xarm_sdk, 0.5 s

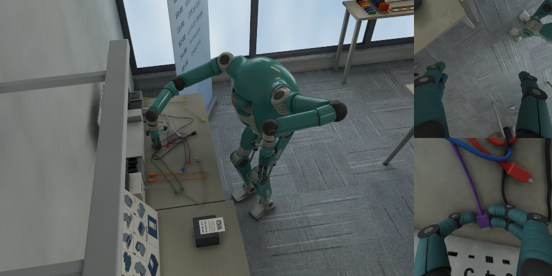R 597 -259 750, 4 -2 -100, 16 99 -1, 23, tips 0 -21 130, 12 17 130, -12 20 130. L 331 422 995, 1 1 -100, -86 -51 -1, 126, tips 0 75 145, 12 -74 147, -12 -74 147. Base. Camera 1191 1276 2312, -39 -62 -69, -82 57 -5
right.set_servo_cartesian([597.4, -259.1, 750.0, -179.3, 2.5, 170.6])
right.set_gripper_position(154)
right.move_thumb(0.0, -21.4, 129.8)
right.move_index(11.5, 16.8, 130.4)
right.move_middle(-11.5, 20.1, 130.5)
left.set_servo_cartesian([331.5, 422.4, 995.1, -179.3, 0.0, -59.5])
left.set_gripper_position(850)
left.move_thumb(0.0, 75.1, 145.4)
left.move_index(11.5, -74.1, 146.5)
left.move_middle(-11.5, -74.1, 146.5)
base.move(0.0, 0.0, 0.0)

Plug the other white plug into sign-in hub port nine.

right.set_servo_cartesian([597.4, -259.2, 751.0, -179.3, 2.5, 170.6])
right.set_gripper_position(210)
right.move_thumb(0.0, -24.5, 129.4)
right.move_index(11.5, 23.8, 130.2)
right.move_middle(-11.5, 23.9, 130.6)
left.set_servo_cartesian([331.4, 422.6, 994.8, -179.4, 0.0, -59.5])
base.move(0.1, -0.1, 0.0)
